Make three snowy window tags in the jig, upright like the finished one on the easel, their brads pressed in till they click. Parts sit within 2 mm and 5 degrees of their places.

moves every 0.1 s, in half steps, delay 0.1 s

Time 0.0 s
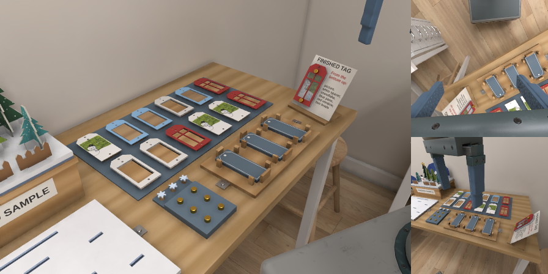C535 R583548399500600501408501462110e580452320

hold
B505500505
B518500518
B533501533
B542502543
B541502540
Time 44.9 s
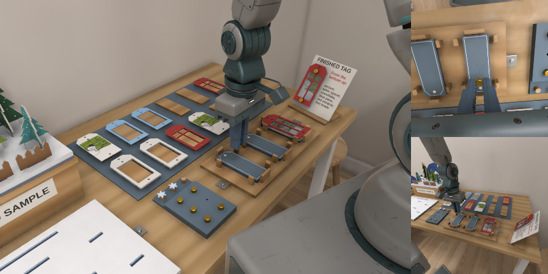C535 R521608403499600501435500424010e540469373

R564500598
R562502597
R558504595
R555510587e529530544
R548514574e524530540
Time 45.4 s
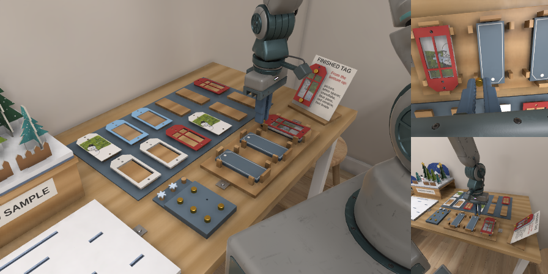C535 R537608429500600500435500424010e552474386

R533516552e518526531
R519512532e511518522
R509506515e504510510
Re501502503
hold
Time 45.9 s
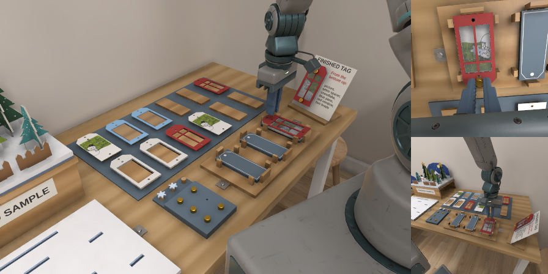C535 R546611441500600501435501424010e556480393

R498500499
hold
hold
R500506500499500502500
R497512501
R499516502
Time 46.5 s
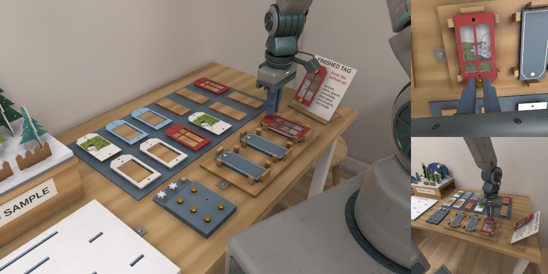C535 R545612441500600501435500424010e556480393

R500516500
R500514500
R500512500
R500510500
R500510500
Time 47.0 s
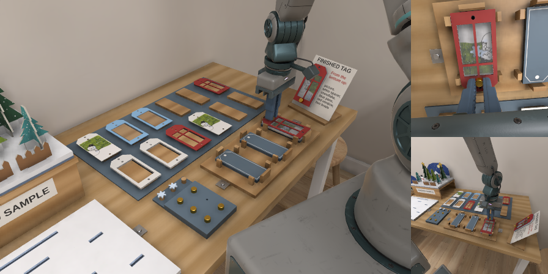C535 R545616441499600501435500424010e556483395

R500514500
R500518500
R500522500
R500524500
R500524500
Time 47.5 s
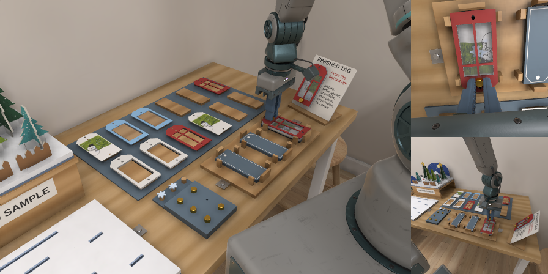C535 R545616442499600501435500424011e556483396

hold
R501512498
R501504498
R501502498
hold
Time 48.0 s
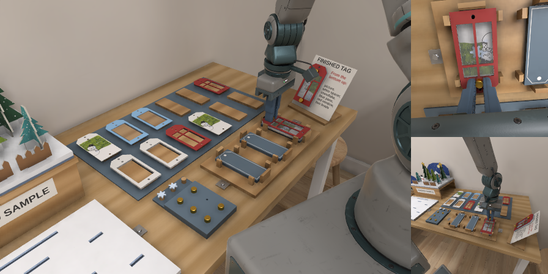C535 R545617442499600501435500424011e556484396

hold
R500500500500500500510
hold
hold
hold
R501496498
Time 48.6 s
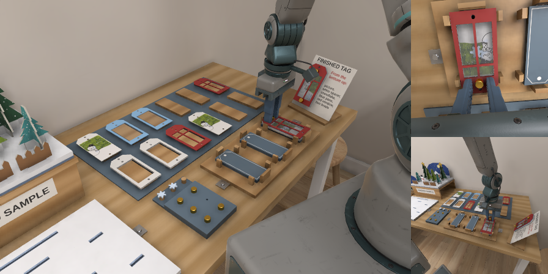C535 R545617442499600501435500424021e556484396

R503484497498500499500
R503476497
R503484499
hold
R500500500
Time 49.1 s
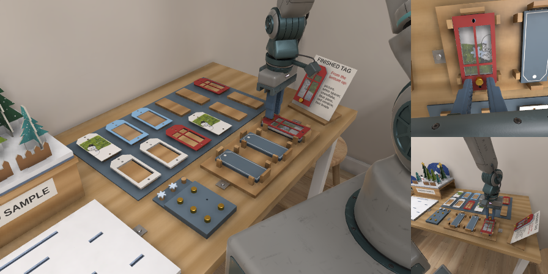C535 R546613441500600500435500424021e557481394

hold
R500500500500500500486
R500500500
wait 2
R500502500
R500510500
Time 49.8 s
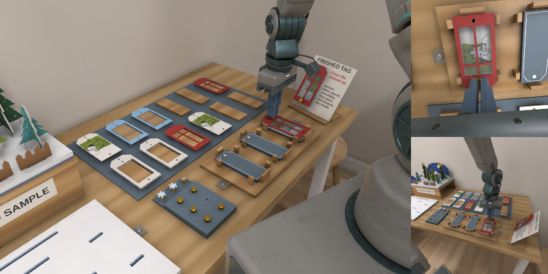C535 R546613441500600500435500424003e557481394

R500516500
R500520500
R500524500
R500528500
R501530498
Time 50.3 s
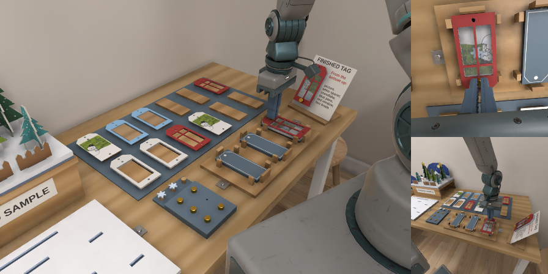C535 R546615441499600501435500424003e556482395

R500528500
R500522500
R500508500
R500498500
R500498500
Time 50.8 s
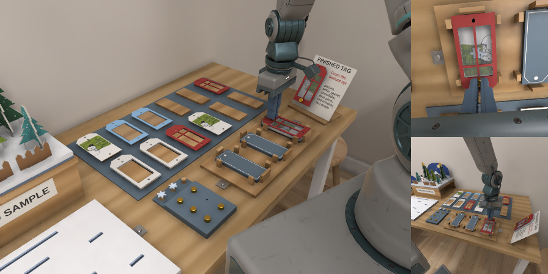C535 R546615441500600500435500424003e556482395

R500498500
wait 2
R500492500500500500521
R497484497
R481480477
R463482454
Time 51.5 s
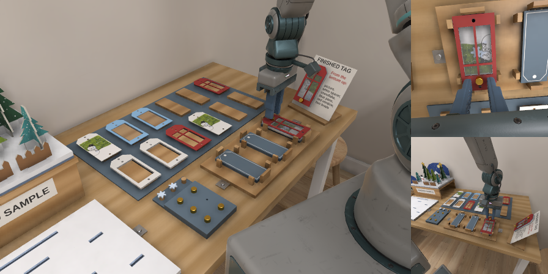C535 R546613441500600500435500424025e557481394

R446488432
R436492420
R429496415
R427498414
R430500413
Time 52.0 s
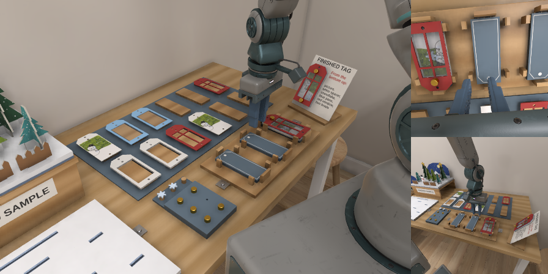C535 R531610423499600500435500424024e547474384

R430500413
R430500413500500500500
R430500413
R429500415
R431502415500502500500
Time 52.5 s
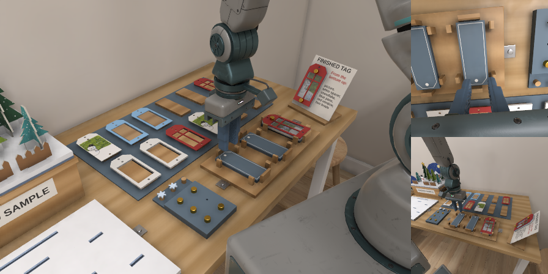C535 R512610400499600500435500424024e534471372

R435506421
R442510431
R459512448500500500500
R472512467
R485508483
